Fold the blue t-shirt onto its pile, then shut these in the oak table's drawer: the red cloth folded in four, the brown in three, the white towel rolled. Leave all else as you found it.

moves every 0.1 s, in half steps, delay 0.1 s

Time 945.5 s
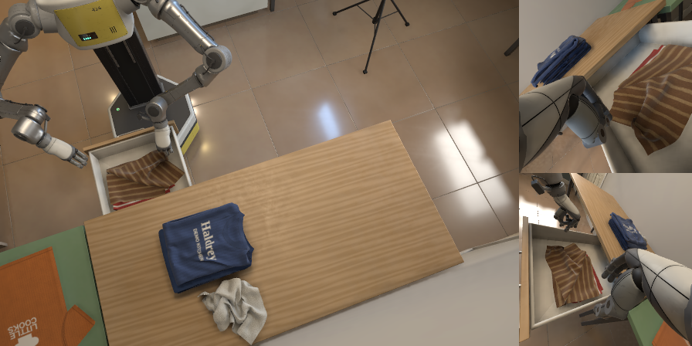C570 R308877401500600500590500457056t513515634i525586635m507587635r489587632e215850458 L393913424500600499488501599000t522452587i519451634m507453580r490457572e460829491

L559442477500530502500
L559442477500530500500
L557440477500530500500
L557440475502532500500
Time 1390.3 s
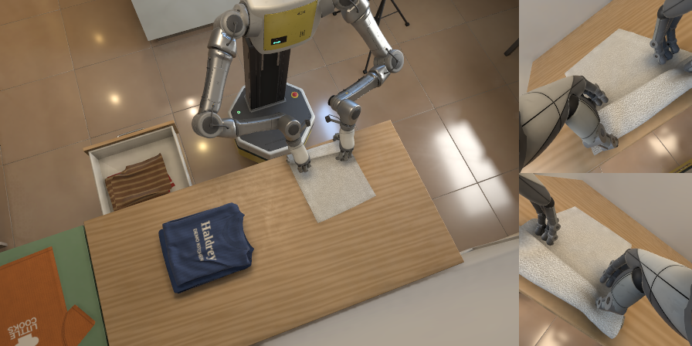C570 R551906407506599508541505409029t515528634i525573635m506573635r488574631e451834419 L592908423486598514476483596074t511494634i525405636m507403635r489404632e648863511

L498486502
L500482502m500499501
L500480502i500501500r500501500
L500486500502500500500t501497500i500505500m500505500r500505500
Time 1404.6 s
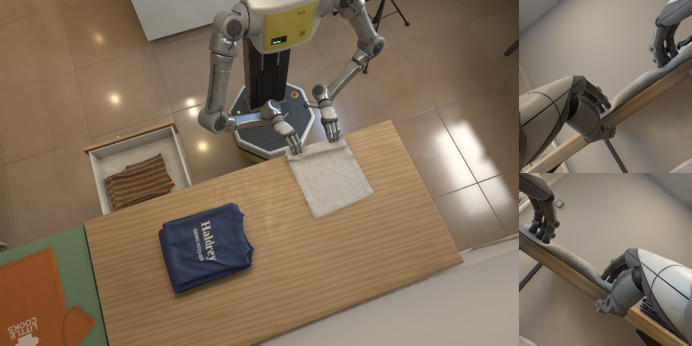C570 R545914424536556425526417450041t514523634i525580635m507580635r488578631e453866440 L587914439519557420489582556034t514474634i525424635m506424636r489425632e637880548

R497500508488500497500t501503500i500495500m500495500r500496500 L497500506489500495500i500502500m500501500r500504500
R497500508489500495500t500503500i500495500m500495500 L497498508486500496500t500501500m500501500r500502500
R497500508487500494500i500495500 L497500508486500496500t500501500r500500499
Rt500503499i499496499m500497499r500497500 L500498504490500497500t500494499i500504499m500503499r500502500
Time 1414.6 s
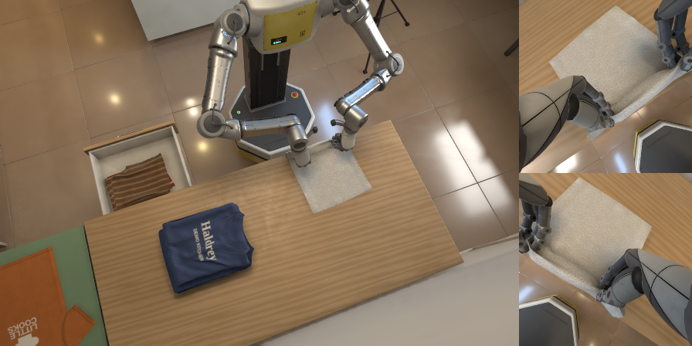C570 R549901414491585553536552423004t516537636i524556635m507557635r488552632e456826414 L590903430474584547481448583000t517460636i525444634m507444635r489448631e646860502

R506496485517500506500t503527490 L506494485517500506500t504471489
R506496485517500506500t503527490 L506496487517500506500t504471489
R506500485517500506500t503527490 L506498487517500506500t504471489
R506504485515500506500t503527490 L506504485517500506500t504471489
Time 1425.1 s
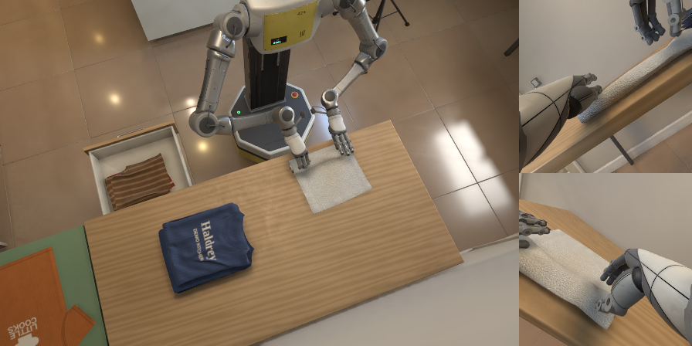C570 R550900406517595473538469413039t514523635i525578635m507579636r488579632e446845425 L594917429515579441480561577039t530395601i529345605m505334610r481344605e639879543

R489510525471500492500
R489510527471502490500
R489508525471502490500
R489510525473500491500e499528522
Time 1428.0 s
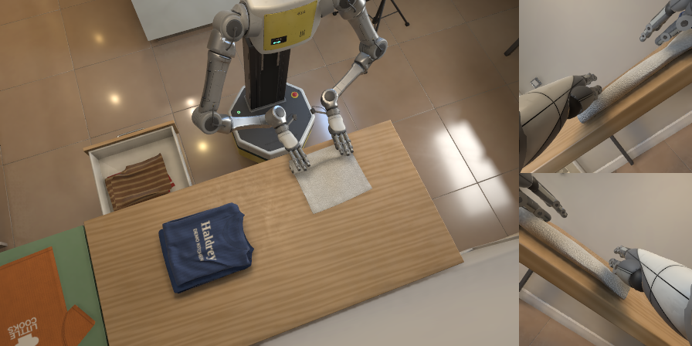C570 R547916411525579444532438428039t530604601i529655605m505665611r481656605e446861438 L594917429515579441480561577039t530395601i529345605m505334610r481344605e639879543

hold
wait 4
R500496502
hold
hold
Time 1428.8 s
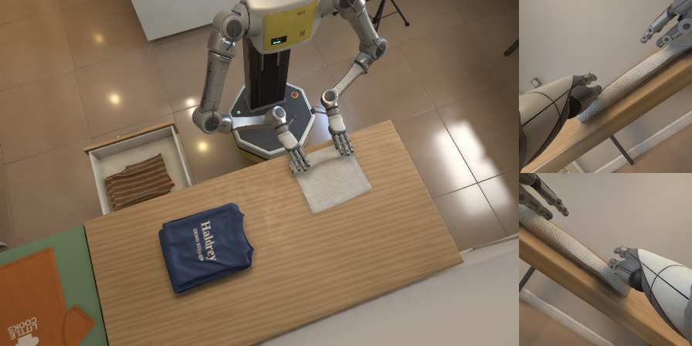C570 R547917412525579444532438428039t530604601i529655605m505665610r481656605e446862438 L594917429515579441480561577039t530395601i529345605m505334610r481344605e639879543

R500502502504500500500 L500502502504500500500
R500506502508500503500 L500504502506500501500
R500508502507500505500 L500504502508500503500
R500508500508500503500e505492491 L498504500508500503500
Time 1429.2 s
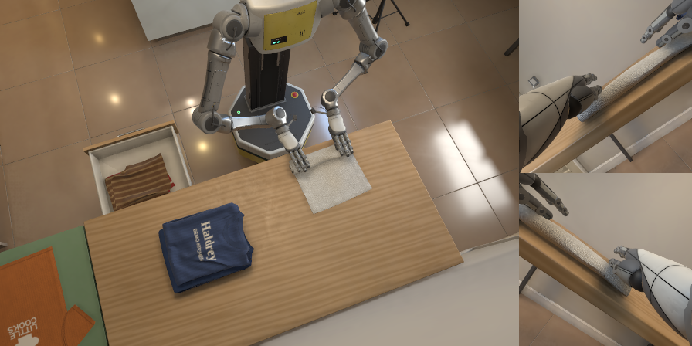C570 R547918412524582447533442425039t530604601i529655605m505665610r481656605e446862438 L594918429514582444480558579039t530395601i529345605m505334610r481344605e639879543

R503502494 L501502494
R504498486 L503500488502500500500
R506498485 L506498485e506494481
R506498485 L506498485
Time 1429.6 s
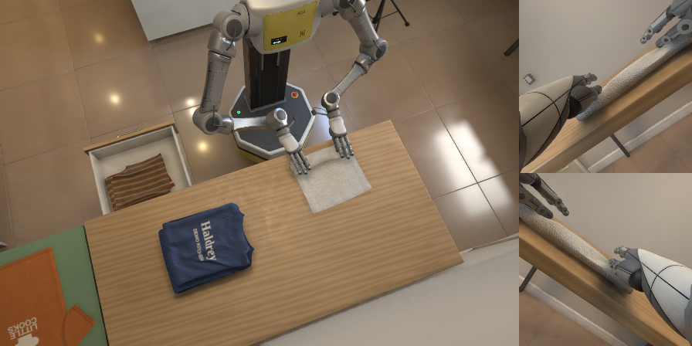C570 R547919410523583449534444424039t530604601i529655605m505665610r481656605e447860437 L594919427514583446479556580039t531395601i529345605m505334610r481344605e639879541

R506498483 L506498485
R506498483 L506498485
R506498485 L506498483
R506498485 L506498483
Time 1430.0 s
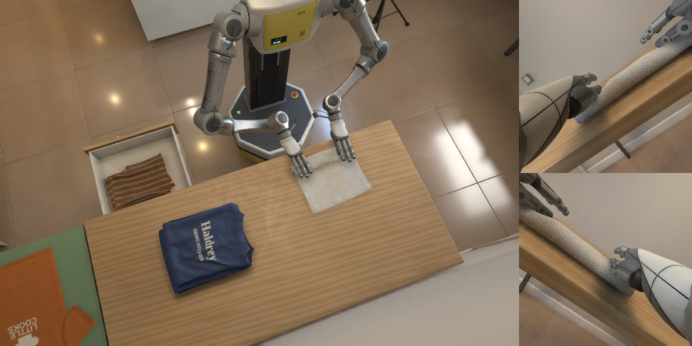C570 R549919406523583449534444424039t531605601i529655605m505665610r481656605e448860436 L596918423514583446479556580039t531395601i529345605m505334610r481344605e639878538

R504496482 L506498485t500501501
R504496482 L506498485
R506498485t500499501e509492489 L506498485
R506500485 L506498485
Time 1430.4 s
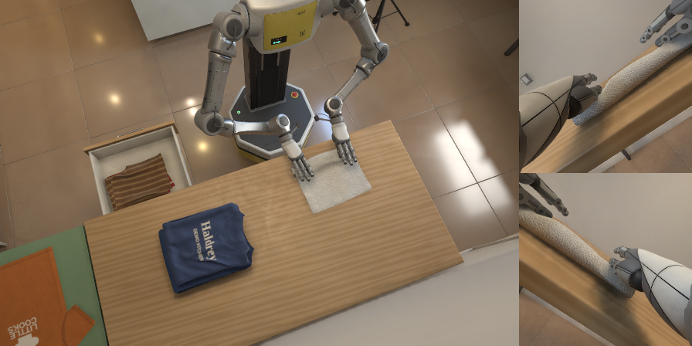C570 R550918402523583449534444424039t531605600i529655605m505665610r481656605e449859435 L597918419514583446479556580039t531395601i529345605m505334610r481344605e639878535

R506498483 L506498485
R506496483 L504496484
R504498484t500499502 L504496484e504494482
R504498484 L504498484
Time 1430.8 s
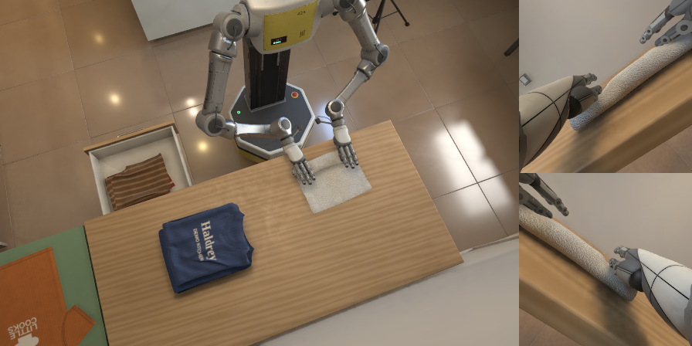C570 R552918397523583449534444424039t530604601i529655605m505665610r481656605e451857433 L598918415514583446479556580039t530396601i529345605m505334610r481344605e639877532

R506498485 L506498485
R506498485 L506498485
R506496485 L506498485
R504496484 L504498486
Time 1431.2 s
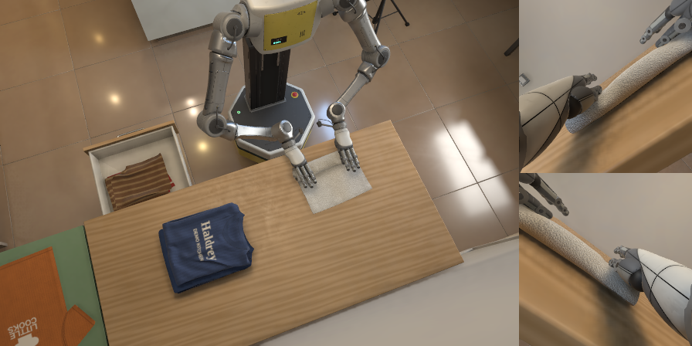C570 R553918394523583449534444424040t530604602i529655605m505665610r481656605e452857432 L600918412514583446479556580040t530396601i529345605m505334610r481344605e639877529

R503498490 L503498492
hold
hold
hold
R501496494e507492493 L501498494
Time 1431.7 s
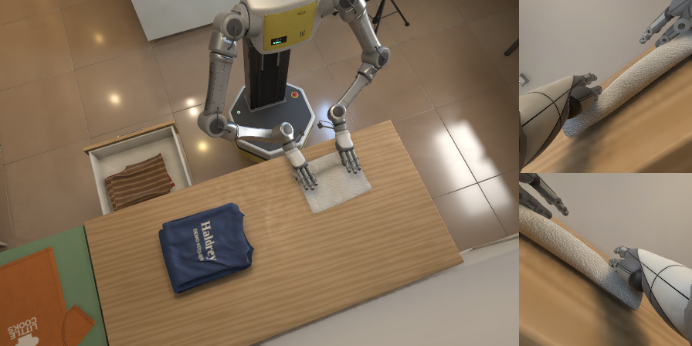C570 R554918392523583449534444424040t530604602i529655605m505665610r481656605e453857431 L600918410514583446479556580040t530396601i529345605m505334610r481344605e639877528

R504496486 L504498486
R506498483 L506496485
R506498485 L506498485
R506496485 L506498485
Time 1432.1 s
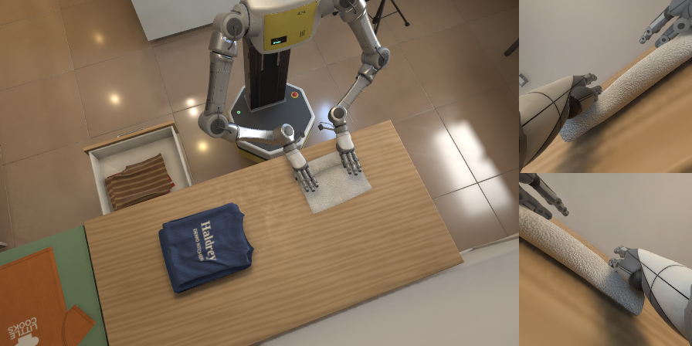C570 R555918389523583449534444424040t530604602i529655605m505665610r481656605e454855430 L601918407514583446479556580040t530396601i529345605m505334610r481344605e639876526

R506496485 L506496485
R506498483 L504496484
R506498483 L504496484e502492480
R504496484 L506496485
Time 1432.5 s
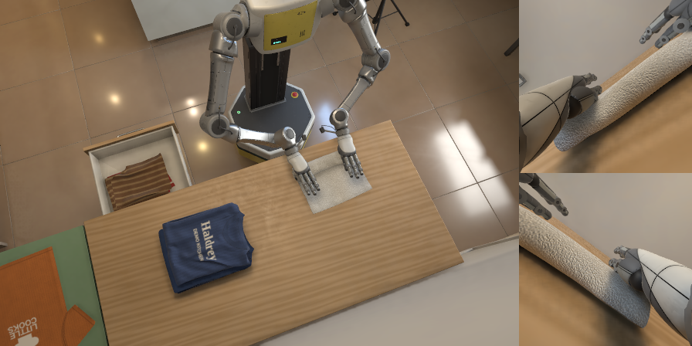C570 R556918385523583449534444424040t530604602i529655605m505665610r481656605e456855430 L603918404514583446479556580040t530396601i529345605m505334610r481344605e639876524

R504496484 L506498485
R506498485e511492491 L504498484
R506498485 L506496485
R504496482 L506496487
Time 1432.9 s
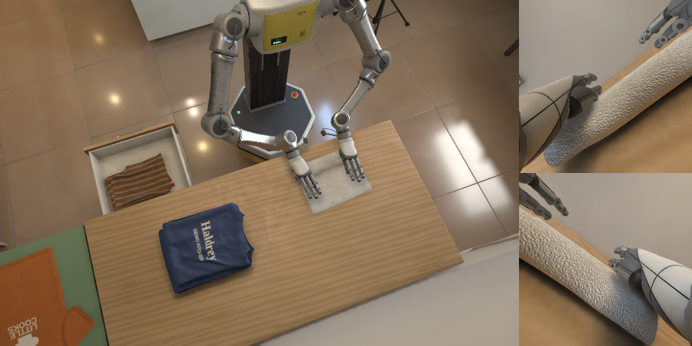C570 R558918381524583449534444424040t530604602i529655605m505665610r481656605e457854428 L604918400514583446479556580040t530396601i529345605m505334610r481344605e639875520

R506496483 L506496487
R506496485 L506496485
R504496484 L504496484
R506496485 L504496484
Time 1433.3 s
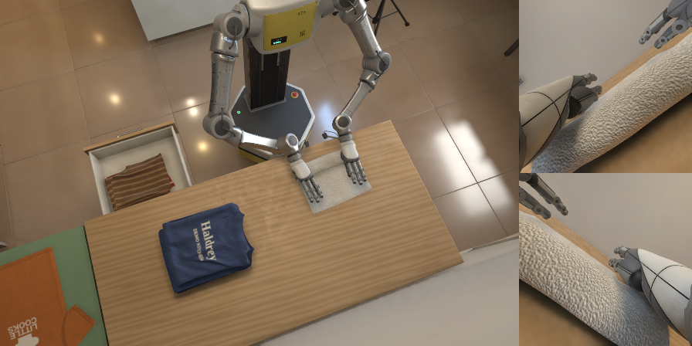C570 R559918377523583449534444424040t530604602i529655605m505665610r481656605e459853427 L605917396514583446479556580040t530396601i529345605m505334610r481344605e638874518

R506498485 L506498485
R506498485 L506498485
R506496485e513492491 L506496485
R504496484 L504496484
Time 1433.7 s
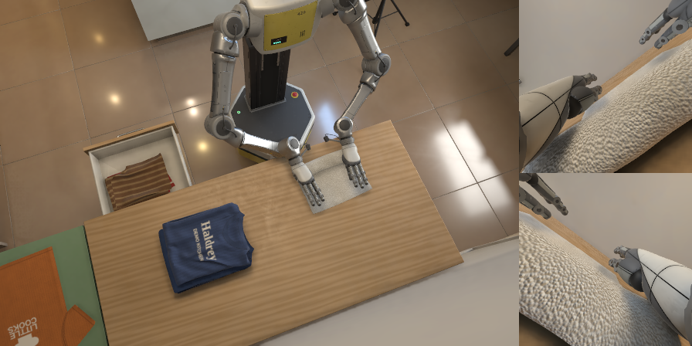C570 R560918373523583449534444424040t530604602i529655605m505665610r481656605e461853427 L607917392514583446479556580040t530396601i529345605m505334610r481344605e638874515

R504496482 L504496484
R504496482 L506498487e500490482
R506496485 L506498487
R506496485 L506496485
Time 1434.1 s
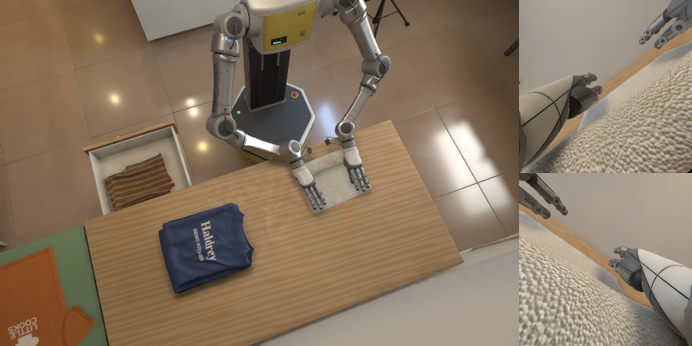C570 R562917369523583449534444424040t530604602i529655605m505665610r481656605e463851425 L608917388514583446479556580040t530396601i529345605m505334610r481344605e637872511

R506496485 L506496485
L503496492
R500498500
hold
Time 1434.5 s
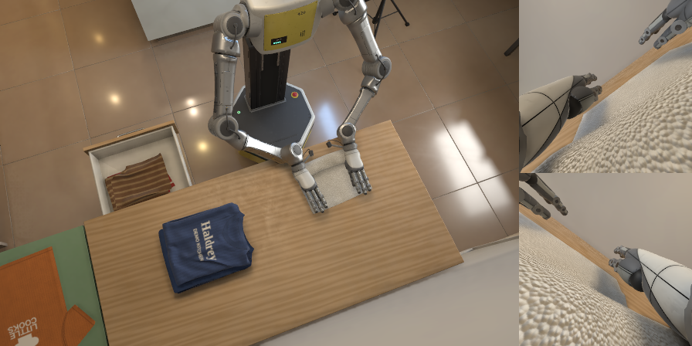C570 R563917366523583449534444424040t530604602i529655605m505665610r481656605e465851425 L609917385514583446479556580040t530396601i529345605m505334610r481344605e637872509

hold
R500480502 L498482502
R498464504 L498464504
R497456506e490476485 L499456506
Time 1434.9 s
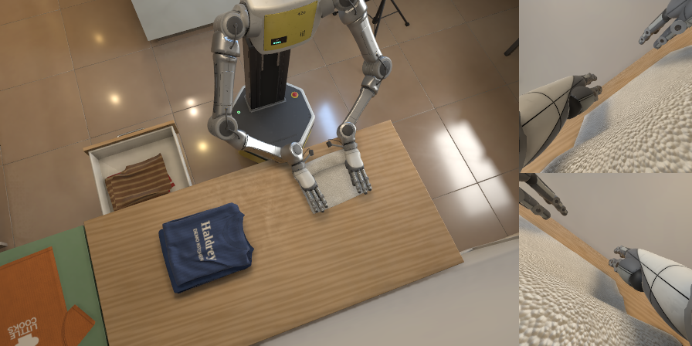C570 R563914366523583449533444424040t530604602i529655605m505665610r481656605e464850425 L609914385514583446479556580040t530396601i529345605m505334610r481344605e637871509

R497458506 L497458506
R499458506 L498458504
R497460508 L497460506e517482494
R491472527502500502500 L491472525502500500500
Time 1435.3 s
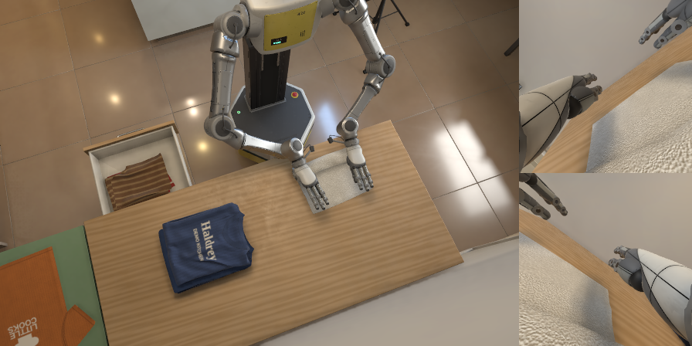C570 R562905367523583449534444424040t530604602i529655605m505665610r481656605e461846422 L609905386514583446479556580040t530396601i529345605m505334610r481344605e641869510

R484488548504500502500e480494500 L482488546504500500500
R479494558504500502500e477498503 L479494556506500501500
R479494560506500503500e479502506 L479494556506500501500
R479496558506500503500e481504508 L481496556506500501500
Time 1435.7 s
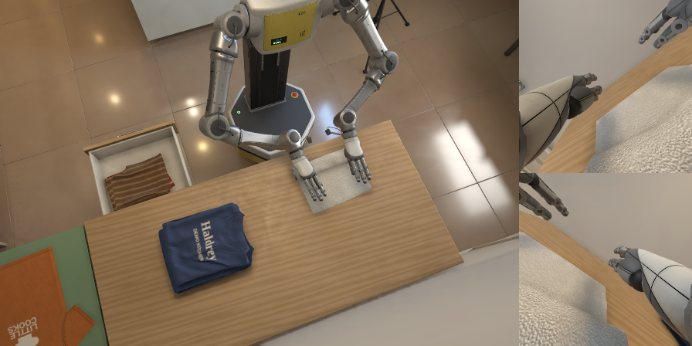C570 R559903378522584451535446423040t530604602i529655605m505665610r481656605e456844422 L605903396513585449479553582040t530396601i529345605m505334610r481344605e644868514

R481496558506500503500e483506508 L481494554506500501500
R481496558506500503500e483504506 L479494554506500501500
R479496558504500502500e485504506 L479496554506500501500
R479494558504500502500 L481496556506500501500
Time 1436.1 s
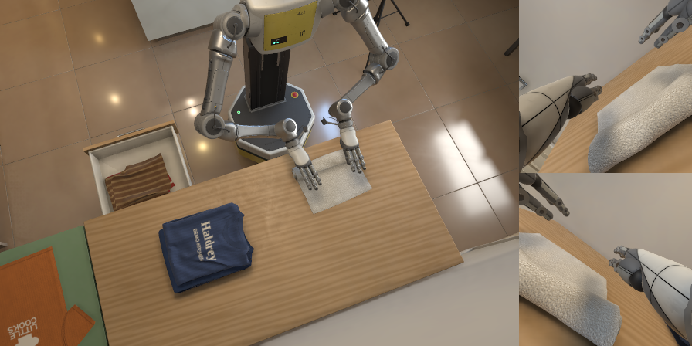C570 R554902390521587455535450421040t530604602i529655605m505665610r481656605e451845424 L601902408512587452479550584040t530396601i529345605m505334610r481344605e646869521

R481496554506500503500 L482494552504500500500
R488498533 L488496531
R497498512 L497498510502500500500
hold
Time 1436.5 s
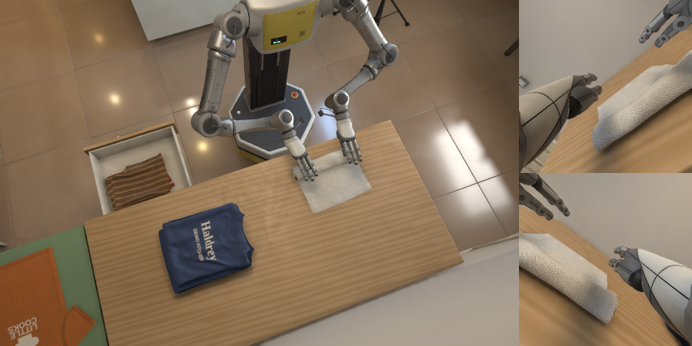C570 R551901399520588457536453420040t530604602i529655605m505665610r481656605e448847426 L598901417512588454478548585040t530396601i529345605m505334610r481344605e646871526

L500500500
R498502504 L500502504
R491518511494500499500 L501520512494500499500e500504514
R484538518488500497500 L503538523488500497500
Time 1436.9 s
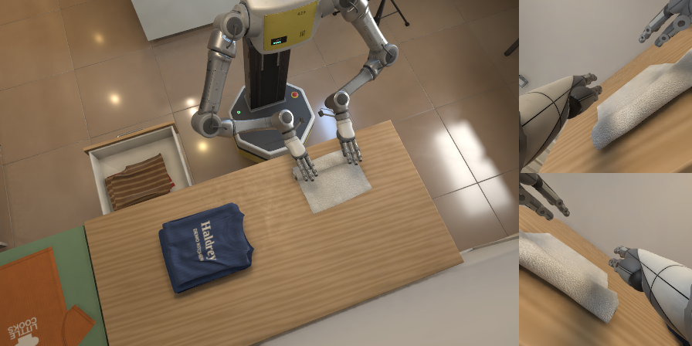C570 R551902399520588457536452420040t530604602i529655605m505665610r481656605e448847426 L598902417512588454478548585040t530396601i529345605m505334610r481344605e646871526

R482548520487500494500e495532524 L505548527486500496500
R482548520489500495500e497528522 L505546525486500498500
R488538513 L502536516
R495526505498500498500 L501526506498502500500
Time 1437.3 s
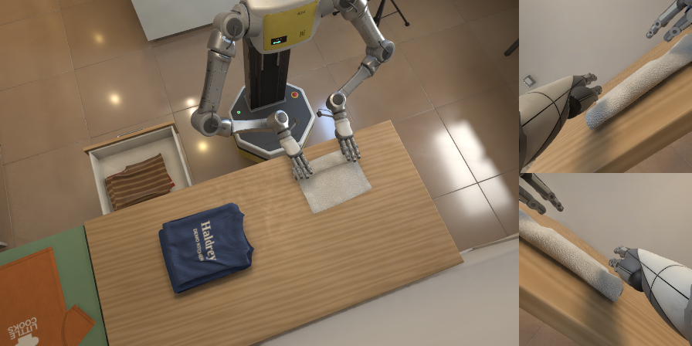C570 R547912403523583449534444424040t530604602i529655605m505665610r481656605e447853431 L599912422514583446479556580040t530396601i529345605m505334610r481344605e644874535

R500520502 L500520500
R500520502 L500520500
R500518502 L498518502
R500516500 L500516502
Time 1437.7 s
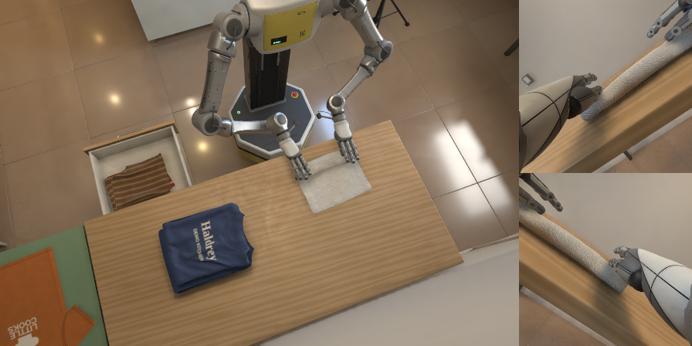C570 R547917403523583449534444425040t530604602i529655605m505665610r481656605e447856433 L599917422514583446480556580040t530396601i529345605m505334610r481344605e643875536

R503510494 L503510494
R504502484e509494491 L506502487
R506498481t501502498e510490487 L506498483
R506498481 L506498483
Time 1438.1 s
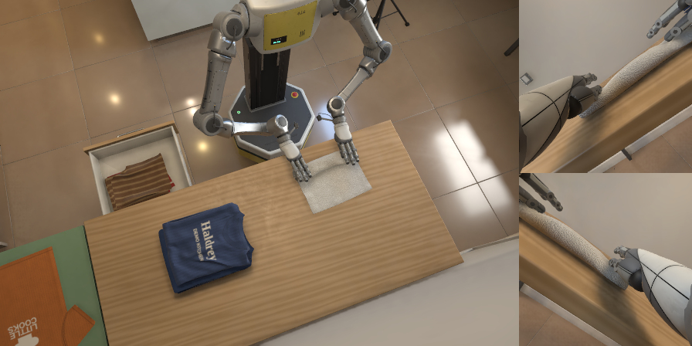C570 R548919400523583449534444425039t530604601i529655605m505665610r481656605e449856433 L600919419513583446480556580039t530395601i529345605m505334610r481344605e642876535

R506498483t500500499 L506498483e502494480
R506498485 L506498485
R506498483 L506498485
R506498483t500499501 L506498483
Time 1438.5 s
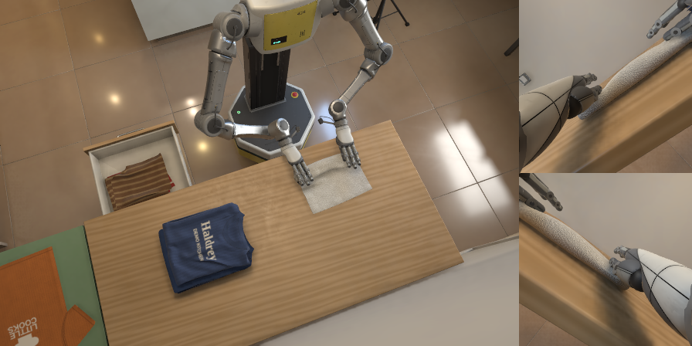C570 R550919397523583449534444424039t531605600i529655605m505665610r481656605e450856432 L601919416513583446480556580039t530395601i529345605m505334610r481344605e642875532

R506498483t500499502 L506498483
R506498483 L506498485
R506496483 L506498483
R506496483 L506498483
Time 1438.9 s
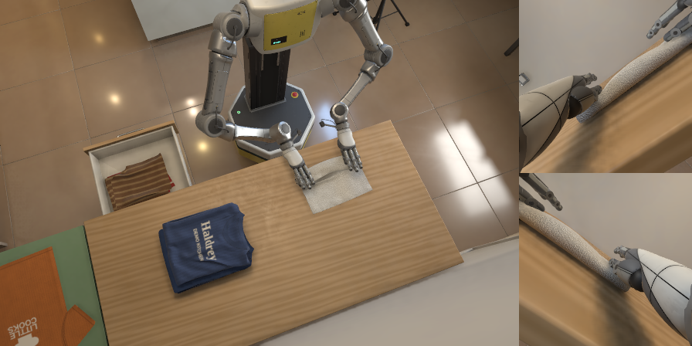C570 R551919393523583449534444424039t530604601i529655605m505665610r481656605e451855431 L603919412513583446480556581039t530395601i529345605m505334610r481344605e642875529

R506498483e511492489 L506498483
R506498483 L506498485
R506498483 L508498485
R506498483 L508496483e500492480
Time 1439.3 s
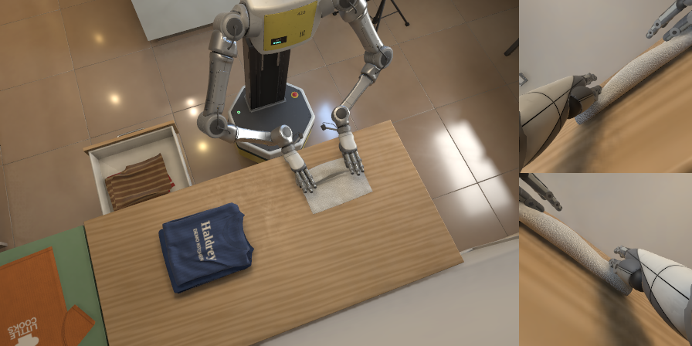C570 R553919388523583449534444424039t530604602i529655605m505665610r481656605e453854429 L604919408513583446480556581039t530395601i529345605m505334610r481344605e642875527

R506498483 L506496483e500492480
R506498483 L506498483e498496482
R506498483t500500499 L506498485e498498484
R506496483 L506498485e498498484
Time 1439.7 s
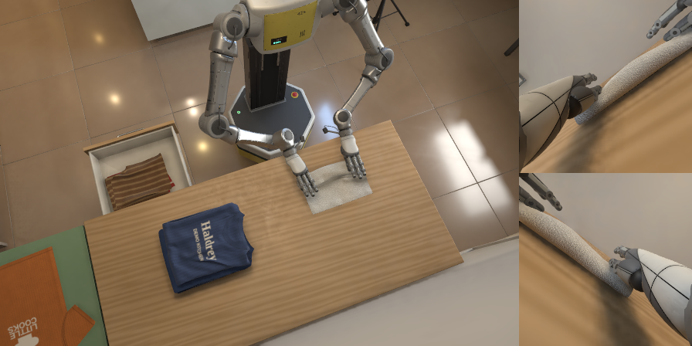C570 R554919384523583449534444424039t530604602i529655605m505665610r481656605e455853428 L606919403513583446480556580039t530395601i529345605m505334610r481344605e642873523

R506496483 L506498483e496498483
R506498483 L506498483e496496483
R506498483t500500501 L506498485
R506498483t500501500 L506498485
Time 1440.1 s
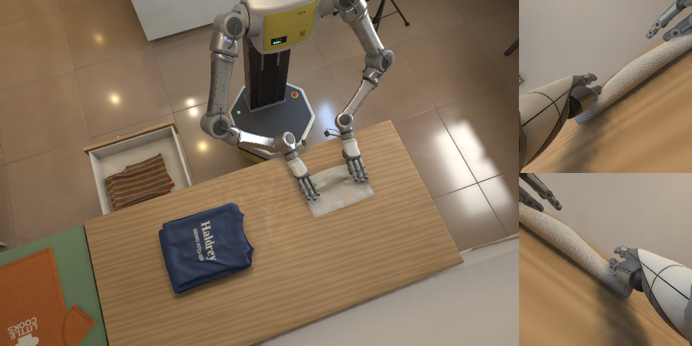C570 R556919380523583449534444425039t530604600i529655605m505665610r481656605e457852427 L608919399513583446480556581039t530395601i529345605m505334610r481344605e642873520

R506498483t500500501 L506496483
R506498483 L506498483
R506498483 L506498485
R504498484 L506498487
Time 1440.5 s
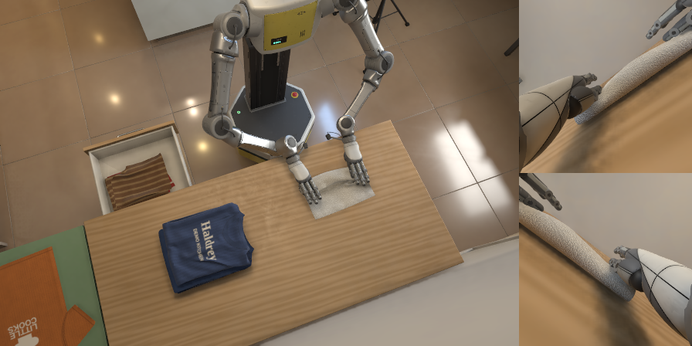C570 R557919376523583449534444424039t530605601i529655605m505665610r481656605e459852427 L609919395513583446480556581039t530395601i529345605m505334610r481344605e641872517

R503496492 L503498492
hold
hold
hold
R500486500e501488492 L500486500
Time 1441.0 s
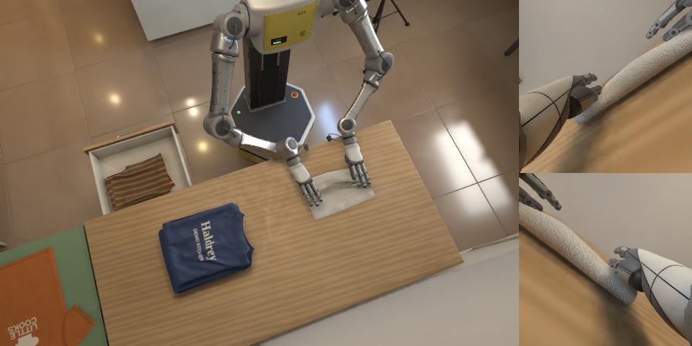C570 R558919374523583449534444424039t530604601i529655605m505665610r481656605e460852426 L610919394513583446480556580039t530395601i529345605m505334610r481344605e640872516

R500472500 L500472500
R498466502 L500466502
R498466502 L500466502e513486491
R500466502 L498466502e513486490
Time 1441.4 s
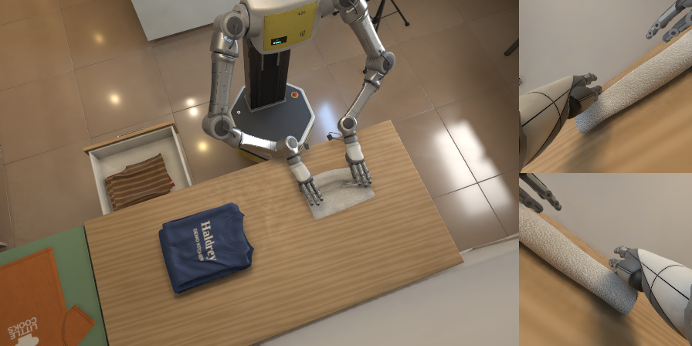C570 R558914374523583449534444424039t530604602i529655605m505665610r481656605e458849425 L610914394513583446480556580040t530396601i529345605m505334610r481344605e642871516

R500466504502500502500 L498468502502498500500e511486491
R495462511513500506500 L497464510514498504500
R493460521525500511500 L492458517525500507500
R493458527529500513500e495444471 L487458521531500508500
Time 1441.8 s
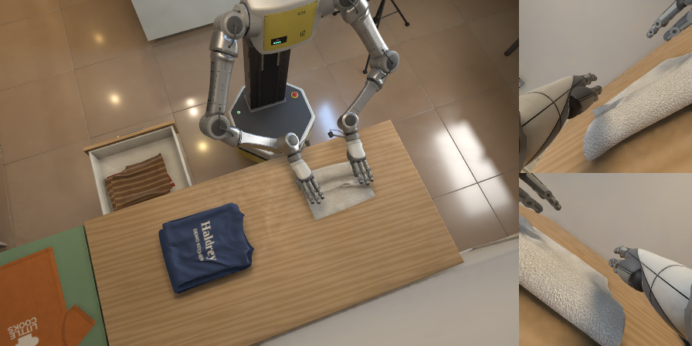C570 R558907375522585453535448422039t530604602i529655605m505665610r481656605e456844422 L610907394513585449478552583040t530396601i529345605m505334610r481344605e646867514

R492458529531500514500 L487458521534500506500
R492458529531500514500 L487458521534500506500
R493462527529500513500 L490460519531500508500
R494474517517500510500 L492474513520500504500e515464472
